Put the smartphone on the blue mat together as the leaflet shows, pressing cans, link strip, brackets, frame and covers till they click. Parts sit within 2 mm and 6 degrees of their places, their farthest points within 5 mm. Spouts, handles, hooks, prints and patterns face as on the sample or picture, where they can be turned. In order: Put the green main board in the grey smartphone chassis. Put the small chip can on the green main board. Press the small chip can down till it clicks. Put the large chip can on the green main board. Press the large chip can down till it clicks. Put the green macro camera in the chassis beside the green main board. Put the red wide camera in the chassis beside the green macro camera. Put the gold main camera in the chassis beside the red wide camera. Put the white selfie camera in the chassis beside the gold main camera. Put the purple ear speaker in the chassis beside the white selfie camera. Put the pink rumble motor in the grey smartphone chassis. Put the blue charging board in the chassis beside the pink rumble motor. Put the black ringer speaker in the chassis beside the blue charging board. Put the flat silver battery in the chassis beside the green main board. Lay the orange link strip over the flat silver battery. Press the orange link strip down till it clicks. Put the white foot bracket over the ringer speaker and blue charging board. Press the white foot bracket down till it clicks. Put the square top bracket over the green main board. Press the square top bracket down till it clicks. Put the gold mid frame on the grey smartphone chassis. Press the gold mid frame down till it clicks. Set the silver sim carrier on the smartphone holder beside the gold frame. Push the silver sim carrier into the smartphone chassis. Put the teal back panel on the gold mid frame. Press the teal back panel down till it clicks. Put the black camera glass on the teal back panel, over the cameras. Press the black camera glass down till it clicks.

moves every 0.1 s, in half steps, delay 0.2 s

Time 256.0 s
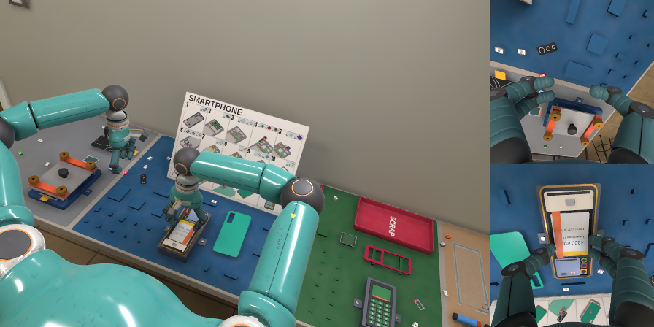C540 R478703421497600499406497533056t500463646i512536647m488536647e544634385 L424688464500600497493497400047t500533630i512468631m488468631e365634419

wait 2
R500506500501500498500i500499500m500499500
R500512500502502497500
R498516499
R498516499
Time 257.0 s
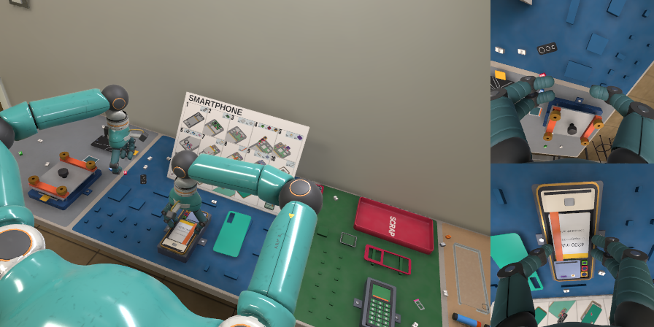C540 R477705421498600501406498534058t500461645i512537646m488537646e543635386 L424688464500600497493497400047t500533630i512468631m488468631e366634419

R503534499
hold
Rt500502501m500501501
Ri500501501
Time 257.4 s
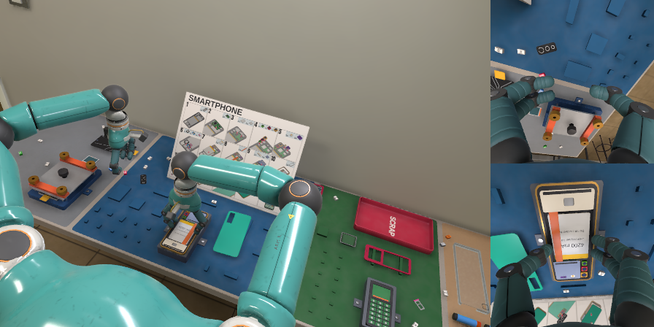C540 R477706421499600501406498533058t500462645i512537646m488537646e543636386 L424688464500600497493497400047t500533630i512468631m488468631e366634419

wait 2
R503534499
Rt500503502
hold
Ri500501502
Rm500501501
hold
R503526499
R503516499
R500504500
R500490500
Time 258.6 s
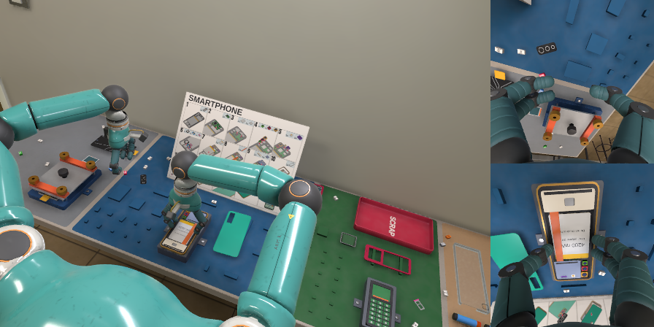C540 R478706421499600501406499534058t500462646i512538647m488537647e543635386 L424688464500600497493497400047t500533630i512468631m488468631e365634419

R500480500
R500478500t500500499i500499499m500499499
R500488500t500498499e499486497
R500496500
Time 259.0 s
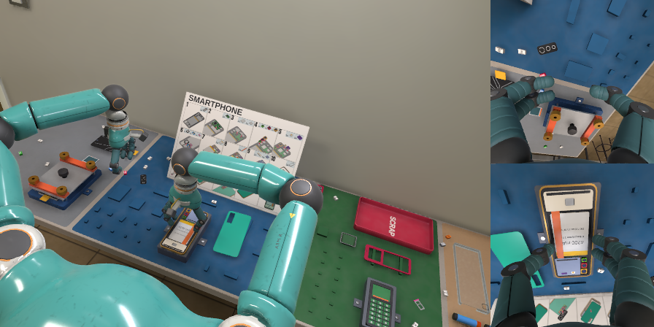C540 R477702421498600500406498534057t500464647i512537648m488538647e543634386 L424688464500600497493497400047t500533630i512468631m488468631e365634419

hold
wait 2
Rt500495502i500506501m500506502
Rt500482503i500518502m500517503
Rt500474502i500525502m500525502
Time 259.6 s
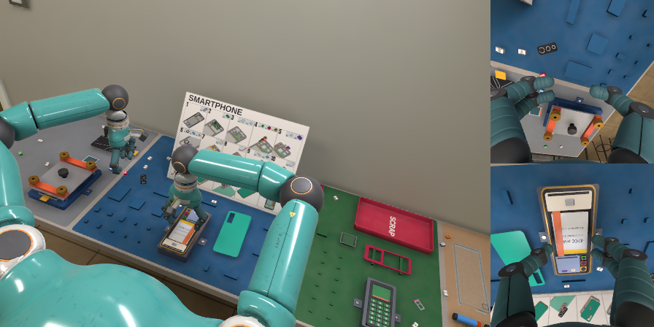C540 R477701421498600500406498534058t500462646i512537647m488537646e543633385 L424688464500600497493497400047t500533630i512468631m488468631e365634419

Rt500471498i500530498m500530498
Rt500481497
Rt500490498i500512498m500513498
Rt500495499i500505499m500505499
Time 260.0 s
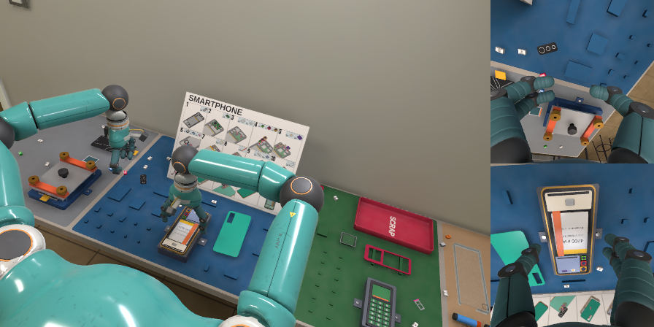C540 R477702421498600500406498534116t500433648i512566648m488566648e543633385 L424688464500600497493497400047t500533630i512468631m488468631e365634419

Rt500497499
R500498500t500504500i500496500m500496500
R503484499t500512500i500488500m500488500
R511470497500502500500
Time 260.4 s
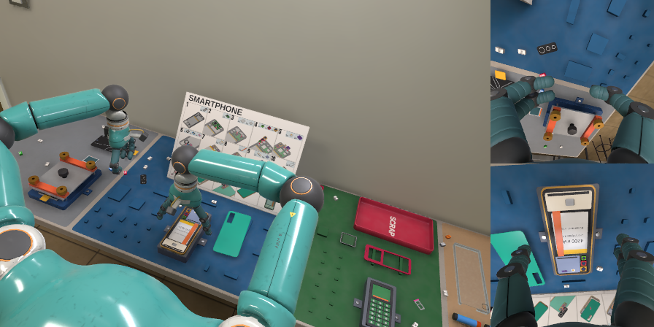C540 R477701421498600500406498534126t500427646i512573647m488573647e543633385 L424688464500600497493497400047t500533630i512468631m488468631e365634419

R543468490500516500500t500509499i500489499m500490499
R576472479500532500500t500506499i500489499m500490499
R596484474500538500500t500505500i500489500m500489500e579482451
R601496473498540499500t500505500i500488500m500488500e580488445
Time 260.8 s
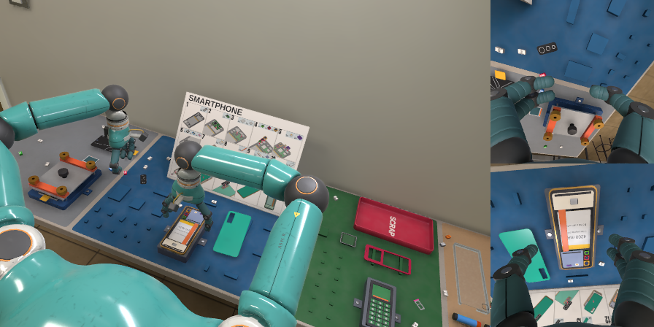C540 R486695419498600501411498545101t500440646i512557646m488558647e551629381 L424688464500600497493497400047t500533630i512468631m488468631e365634419

R602500475498542499500t500507500i500487497m500487498e575492442
R602502475498542499500t500508500i500488493m500488494e571494437
R603500474500540500500t500508499i500487486m500487487e568494430
R602500471498540499500t500508498i500488487m500488486
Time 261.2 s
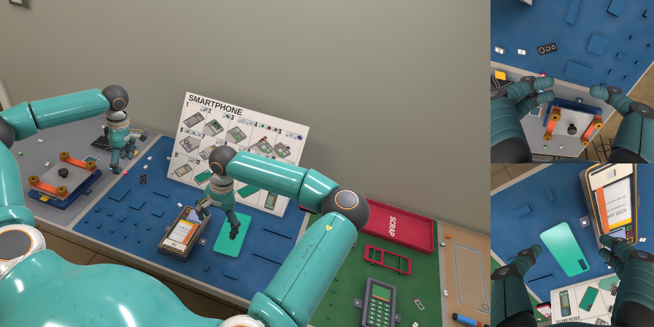C540 R509694413499600501429498570077t500447646i512541644m488543644e568627368 L424688464500600497493497400047t500533630i512468631m488468631e365634419

R603500474498542499500t500509495i500489491m500489490
R603502474498540499500t500509492i500490497m500490496
R603500474500540500500t500511488i500489499m500490499
R601500473500542500500t500512489i500493500m500489500e536498426
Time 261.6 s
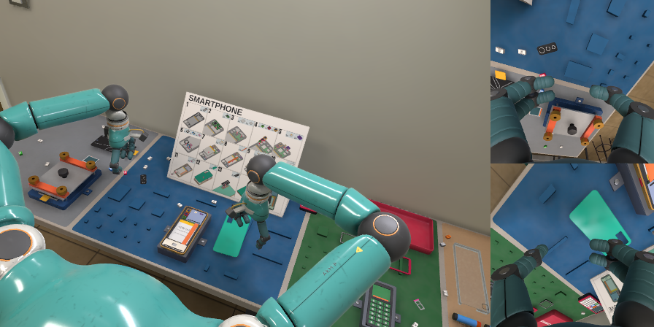C540 R529694407499600501451499587055t500457642i512529631m488529631e582627351 L424688464500600497493497400047t500533630i512468631m488468631e365634419

R603500474498542499500t500510492i500495500m500495500
R602498475498540499500t500507497i500496500m500495500
R603500474500540500500t500505499
R603500474500542500500t500505500
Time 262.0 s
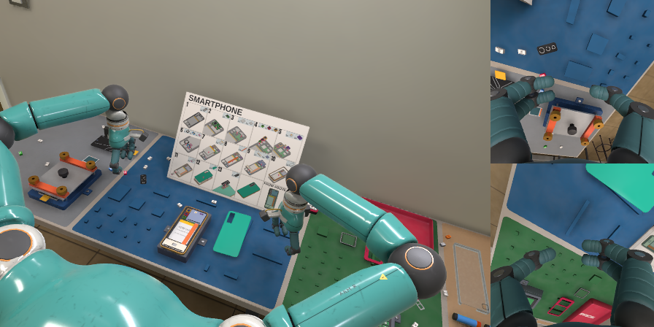C540 R554694401499600501484499599030t500472630i512519631m488519631e589628335 L424688464500600497493497400047t500533630i512468631m488468631e365634419

R603500474498542499500t500508500
R603500474498540499500t500506500
R603500474500540500500t500505500
R601500473500542500500t500501499i500498499m500499499e503498463
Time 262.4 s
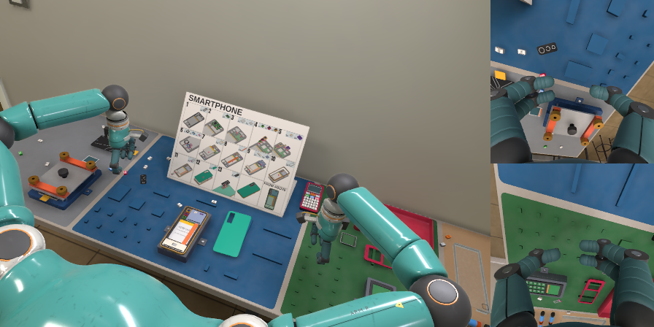C540 R574694395499600501512500599022t500478630i512517631m488517631e593630322 L424688464500600497493497400047t500533630i512468631m488468631e365634419

R603500474500542500500t500502500i500499500m500500499
R603500474501540498500m500501500
R601502473498540499500i500501500m500501500
R603500474498542499500
